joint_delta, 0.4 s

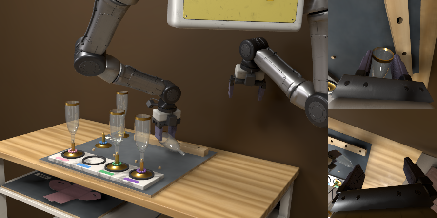R joints -3 15 -23 129 5 -105 37, 359 -166 1115, 29 0 -96, -14 -99 -5, 94. L joints 41 26 -88 86 37 -67 96, 429 110 938, 14 2 -99, 42 -91 4, 45. Torso joints 731. Base. Camera -977 247 1379, 97 -9 -23, -8 -100 3

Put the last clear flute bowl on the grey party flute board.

L499502489496506491476496
